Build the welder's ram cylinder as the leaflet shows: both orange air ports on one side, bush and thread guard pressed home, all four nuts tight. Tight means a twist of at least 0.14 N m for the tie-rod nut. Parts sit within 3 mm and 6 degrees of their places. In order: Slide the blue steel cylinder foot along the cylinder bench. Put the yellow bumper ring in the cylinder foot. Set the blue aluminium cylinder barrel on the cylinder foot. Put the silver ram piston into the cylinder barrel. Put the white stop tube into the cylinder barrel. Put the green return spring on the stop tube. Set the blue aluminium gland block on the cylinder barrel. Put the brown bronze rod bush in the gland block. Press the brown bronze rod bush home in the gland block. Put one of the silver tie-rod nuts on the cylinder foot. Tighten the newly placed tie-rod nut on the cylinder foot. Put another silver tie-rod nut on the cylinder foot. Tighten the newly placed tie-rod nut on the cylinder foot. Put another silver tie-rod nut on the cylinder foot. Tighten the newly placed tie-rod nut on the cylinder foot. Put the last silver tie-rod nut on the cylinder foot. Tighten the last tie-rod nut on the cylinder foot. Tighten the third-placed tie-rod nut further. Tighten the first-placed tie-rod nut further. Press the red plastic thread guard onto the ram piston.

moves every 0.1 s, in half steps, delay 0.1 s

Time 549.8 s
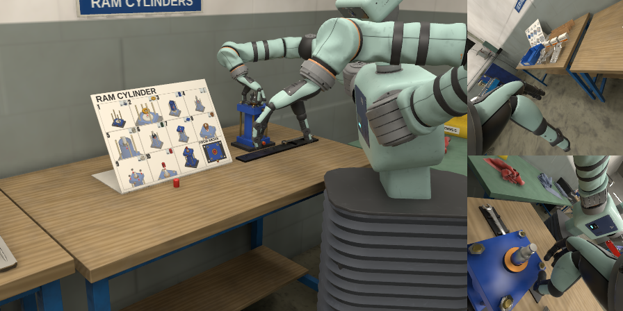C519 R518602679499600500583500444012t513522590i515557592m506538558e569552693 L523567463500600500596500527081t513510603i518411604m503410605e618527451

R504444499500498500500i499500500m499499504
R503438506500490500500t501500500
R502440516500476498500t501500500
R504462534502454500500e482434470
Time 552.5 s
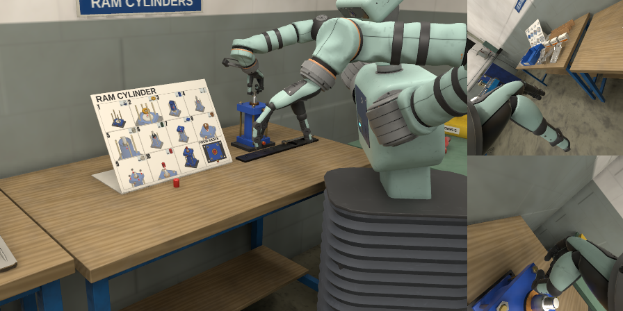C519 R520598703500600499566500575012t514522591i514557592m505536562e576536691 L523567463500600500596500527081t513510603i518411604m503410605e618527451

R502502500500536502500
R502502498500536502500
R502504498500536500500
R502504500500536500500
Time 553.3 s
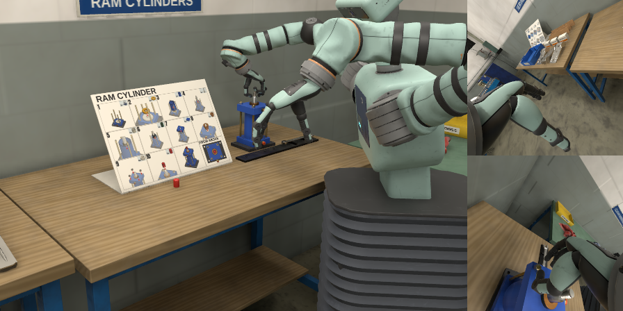C519 R520601703500600500596500529012t514522591i514557592m505536562e568539689 L523567463500600500596500527081t513510603i518411604m503410605e618527451

R502500500502524500500
R502504498500516500500
R502508500500508500500
R502512500
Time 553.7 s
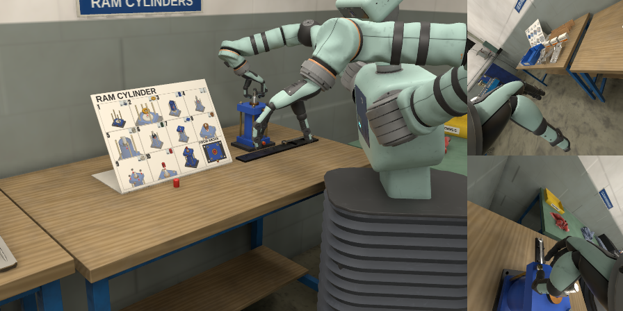C519 R520602703500600500599500513012t514522591i514557592m505536562e566540689 L523567463500600500596500527081t513510603i518411604m503410605e618527451

R502512500
R502506500
hold
hold
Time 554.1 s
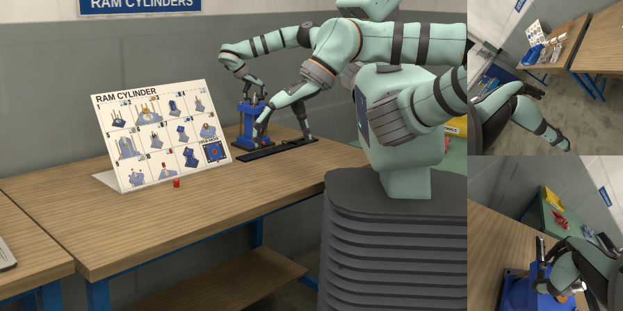C519 R520605703500600500599500513012t514522591i514557592m505536562e566541689 L523567463500600500596500527081t513510603i518411604m503410605e618527451

Rt500503500i500497500
R502496500500502500500t501505500i501495500
hold
R502498500500506500500t500503500i500495500
R502498500500534500500i500496500
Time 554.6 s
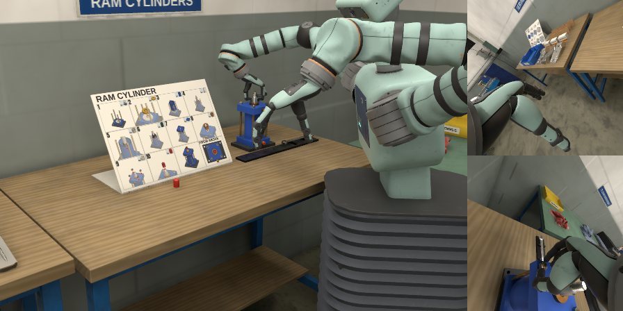C519 R520605703500600500599500511006t515526591i515553592m505536562e566541689 L523567463500600500596500527081t513510603i518411604m503410605e618527451

R502498498500566500500t500500499i500497499
R500498498500584502500t501508495i502491495m500500498
R500498500500594502500t502515491i503486490m501500497
R502498502500598500500t502515492i503485490
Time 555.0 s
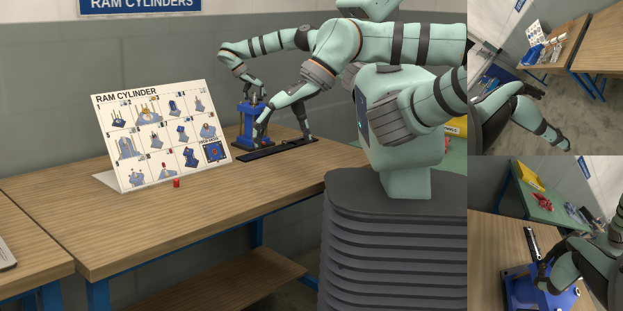C519 R520605703500600500592501460003t514527590i515550591m505536561e565546690 L523567463500600500596500527081t513510603i518411604m503410605e618527451

R502498502500596500500t502515492i503484490m500500497
R504496501500590500500t502514493i503484491m500500497
R504496501500578502500i502485492
R504496501500546502500t501512494i503487492m500500497
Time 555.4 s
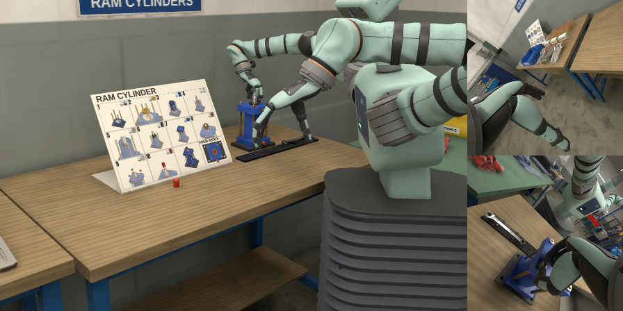C519 R520605703501600501544500410003t515528590i515550592m505537558e573550694 L523567463500600500596500527081t513510603i518411604m503410605e618527451

Rt500511495i502488493
R504498501498502502500t501509496i502490494m500500498
Rt500507497i500491495m500500498
Rt501505497i496494496
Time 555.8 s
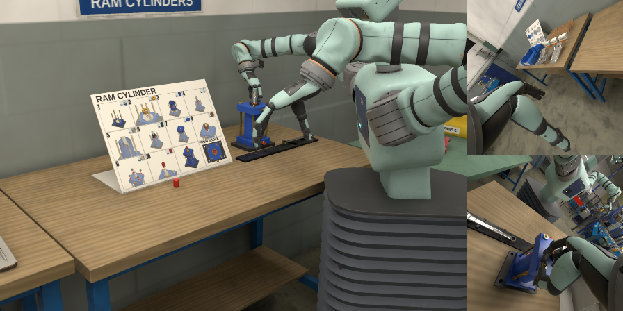C519 R520605703500600500531500405002t514528590i519549592m505537555e574551695 L523567463500600500596500527081t513510603i518411604m503410605e618527451

Rt501503498i499495497
Rt500501500i502497499m500500501
R500498500502492500500t499500500i504500500
R502498500502462500500t499499500i503501500
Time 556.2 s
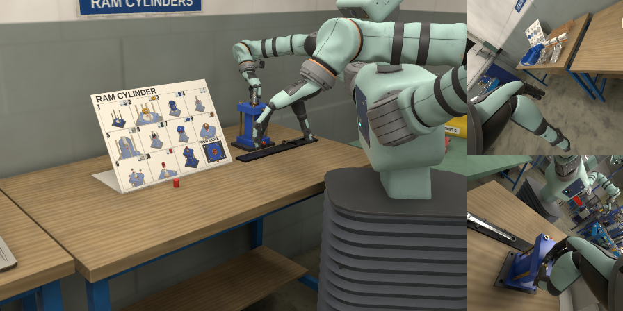C519 R520605703500600500532500405003t515527590i516549592m505537554e574551695 L523567463500600500596500527081t513510603i518411604m503410605e618527451

R504498499500432500500t499498500i502502500
R502498498500412500500t500497500i501502500
R501498496500400500500t500495500i500506500m500500502
R502496498500396500500t500497500i497507500m500500505
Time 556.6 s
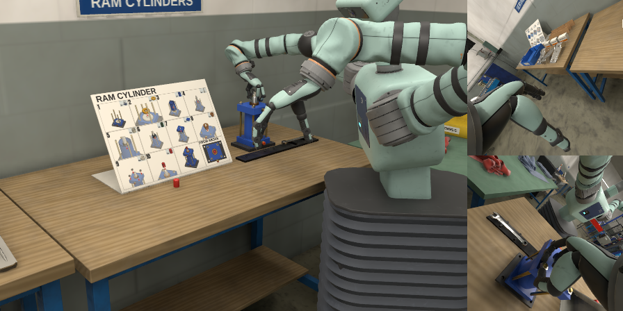C519 R520605703500600500576500435006t514525590i519551591m505537555e566548691 L523567463500600500596500527081t513510603i518411604m503410605e618527451

R504496497502396500500i495507500m500500505
R504496499502396500500i496505500m500500505
R504496499500396500500i497501500
R504496499500396500500i499499500m500500502
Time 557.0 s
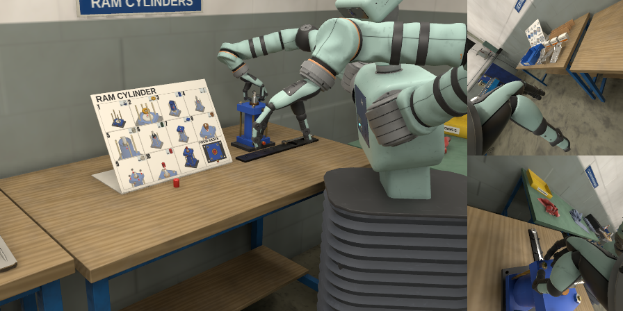C519 R520605703499600500600501509012t514523590i515559591m505536561e567542690 L523567463500600500596500527081t513510603i518411604m503410605e618527452

R504498499500398500500t501500500i500498500
R502498502500408500500
R502496500502422500500i500499500
R502496500502454500500
